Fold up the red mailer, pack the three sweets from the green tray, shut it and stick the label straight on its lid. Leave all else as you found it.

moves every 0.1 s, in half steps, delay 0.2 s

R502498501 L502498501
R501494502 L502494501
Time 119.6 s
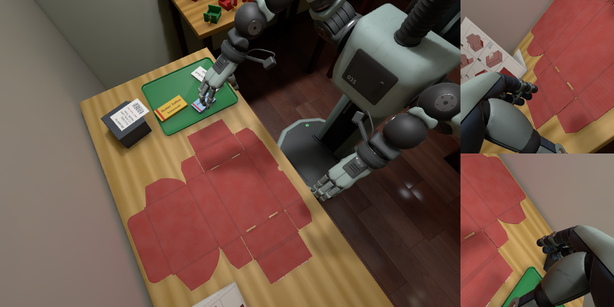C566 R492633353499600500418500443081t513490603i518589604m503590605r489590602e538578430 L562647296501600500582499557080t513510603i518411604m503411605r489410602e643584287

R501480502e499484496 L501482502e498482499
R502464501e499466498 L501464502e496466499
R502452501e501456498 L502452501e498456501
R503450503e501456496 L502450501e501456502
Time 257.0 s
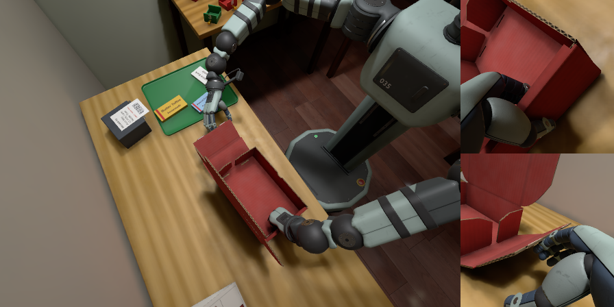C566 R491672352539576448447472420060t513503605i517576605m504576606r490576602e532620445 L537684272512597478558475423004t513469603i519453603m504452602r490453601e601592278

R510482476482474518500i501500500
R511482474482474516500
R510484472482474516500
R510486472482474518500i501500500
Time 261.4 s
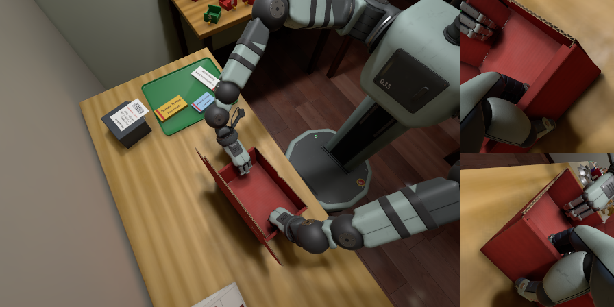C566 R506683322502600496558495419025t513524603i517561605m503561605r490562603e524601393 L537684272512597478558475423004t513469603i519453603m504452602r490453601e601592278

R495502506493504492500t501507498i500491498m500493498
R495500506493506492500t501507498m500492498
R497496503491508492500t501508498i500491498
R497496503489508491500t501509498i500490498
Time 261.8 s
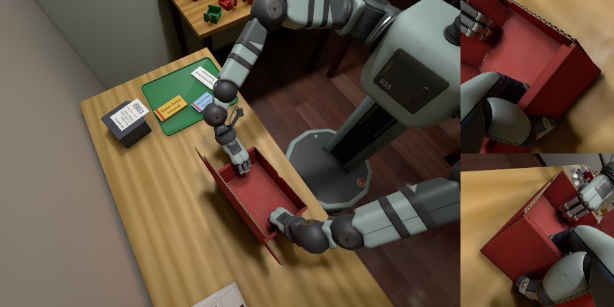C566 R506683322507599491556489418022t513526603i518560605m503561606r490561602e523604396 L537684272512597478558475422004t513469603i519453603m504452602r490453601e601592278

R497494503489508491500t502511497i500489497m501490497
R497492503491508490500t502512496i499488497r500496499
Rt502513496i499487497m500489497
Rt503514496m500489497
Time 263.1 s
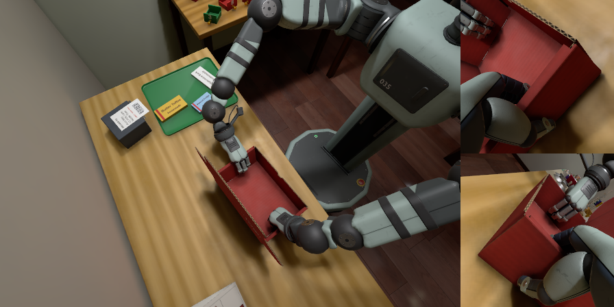C566 R506682322513598484551479416019t512527603i518557605m503559606r489561602e522607400 L537684272512597478558475422004t513469603i519453603m504452602r490453601e601592278

R501498498
Rt506526488i499483494r500495499
Rt506527488m500487495r500495499
R501496498t506527487i499483494
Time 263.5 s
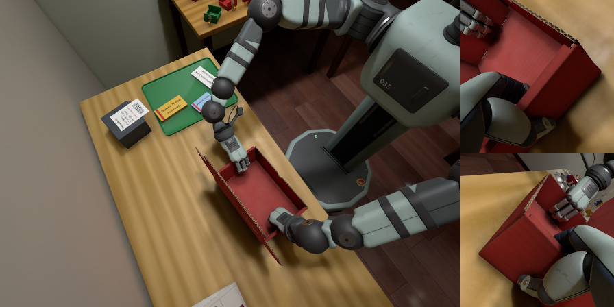C566 R506683322513598484551480416015t513528603i518555605m504556606r490558602e522607400 L537685272512597477558475423004t513469603i519453603m504452602r490453601e601592278

R498492499t506528486r500495499
R498492499501500502500t506531484i499482493m501487495
R499494498501500504500i499481492m501486494r500496499
R499496498504498505500t504523490i500486495m501489496
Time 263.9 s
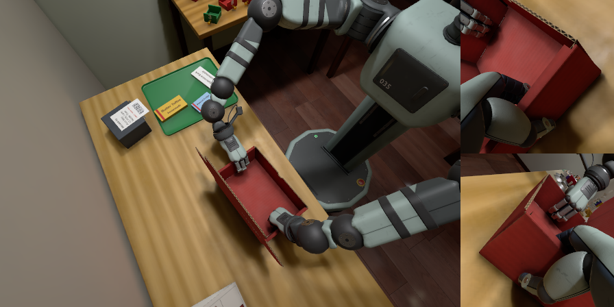C566 R506682323513598484551480417010t513531603i517552605m503554605r489556602e522607400 L537684272512597478558475423004t513469603i519453603m504452602r490453601e601592278

R503498495504496505500t503513495i501494498m500495499r500499500
R503498495506498505500t502506498i501497499m500498499
R503498495505498503500t500501500i499500500m500500499r500501500
R503498495503496503500t499501500
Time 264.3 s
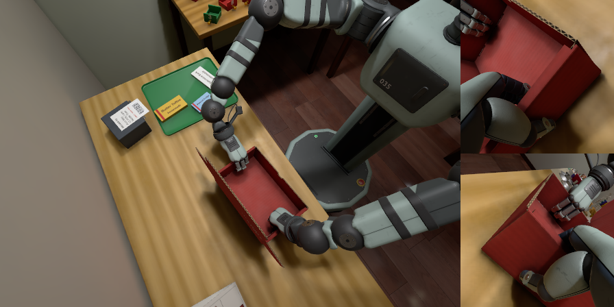C566 R505682323509599487554484417005t514532603i518549604m503550605r489553601e523605398 L537684272512597478558475422004t513469603i519453603m504452602r490453601e601592278

R503498497503496503500t500501499i499500500m500501500r500501500
R503498497506498505500t500502499m500499500
R503498497506498505500t500502499m500501500r500501500
R501500498506498505500t500500499i500502500m500503500r500504500
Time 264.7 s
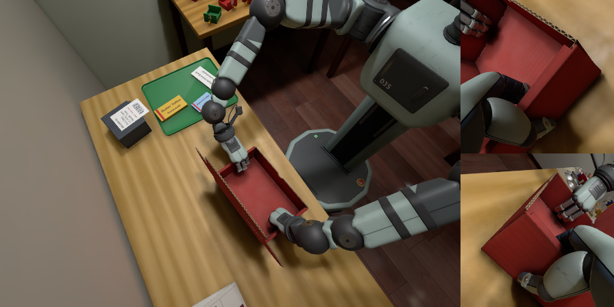C566 R505682322507599491556488418009t514530603i516551604m503552604r489554601e524603396 L537684272512597478558475423004t513469603i519453603m504452602r490453601e601592278

R503500497506496505500t500494500i500508500m500507501r500507500
R504504493506498505500t499487501i500513501m500510501r500510501
R507510489508500506500t499485501i501510501
R507512489508502506500t499494501i501502501m500502500r500501501
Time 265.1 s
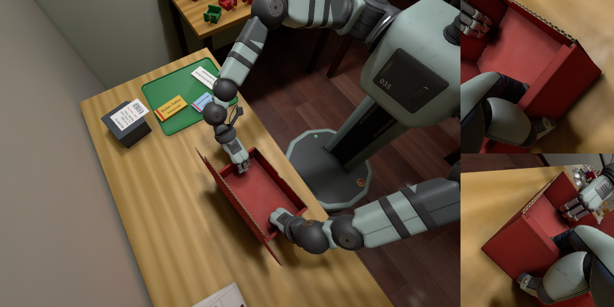C566 R506682322504600494558493419020t513525603i516557605m503557605r489561601e524601394 L537684272512597477558475423004t513469603i519453603m504452602r490453601e601592278

R505508494i501499500m500499500r500499500
R500506500500500500500t500504500i501497500m500497500r500496500
R499504502498498499500t500505500m500499500r500496500
R499502502t501514497i500493498m500497499r500494500
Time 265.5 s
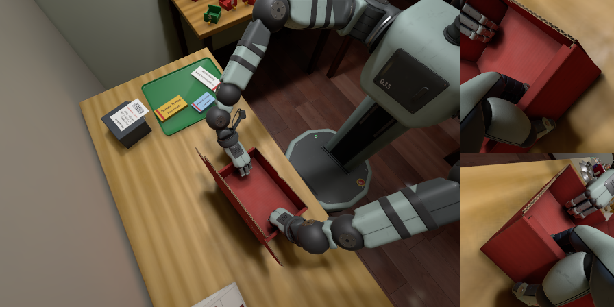C566 R506684321501600498557497418029t513519604i517560605m503560605r489562602e525601391 L537684272512597477558475423004t513469603i519453603m504452602r490453601e601592278

R499502504498500499500t500501500i500498500m500498500r500498500
R499500504497500497500t500502500i500496500m500496500r500496500
R499498502496502495500t500494501m500496500r500496500
R498496501494502493500i500497500m500496500r500495500
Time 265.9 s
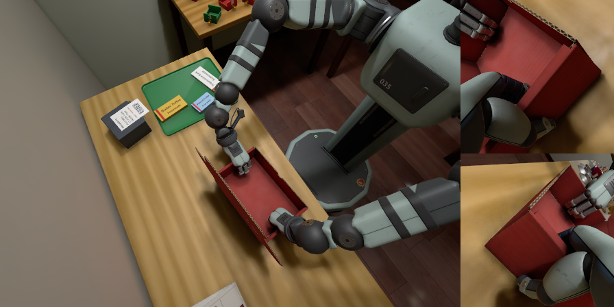C566 R506684322503600495558495419019t513524604i518556605m503557605r489558602e524602393 L537684272512597477558474423004t513469603i519453603m504452602r490453601e601592278

R500494500491504492500i500496500m500496500r500495500
R500494500491506492500m500496500r500495500
R500492500491506492500i500496500m500496500r500496500
R500492500491508492500i500496500m500496500r500494500
